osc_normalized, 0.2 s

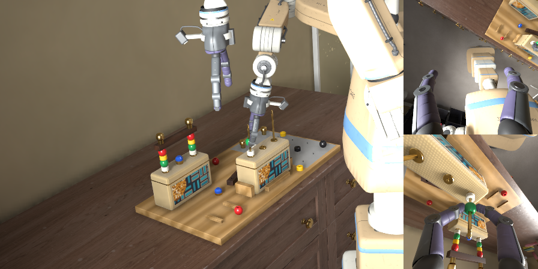R 383 -220 184, 25 4 -97, -17 99 0, 17, tips 0 -18 145, 0 15 145. L 375 165 474, 0 0 -100, 0 -100 0, 126, tips 0 75 146, 0 -74 147. Base. Camera 158 1274 858, 22 -89 -39, -97 -19 -12

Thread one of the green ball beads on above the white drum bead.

[-0.001, 0.000, -0.073, 0.000, 0.000, 0.000, 0.96, 0.000, -0.060, 0.029, 0.000, 0.087, 0.047, 0.002, -0.002, 0.000, 0.000, 0.000, 0.000, -1.00, 0.000, 0.000, 0.000, 0.000, 0.000, 0.000, 0.000, 0.000, 0.000]
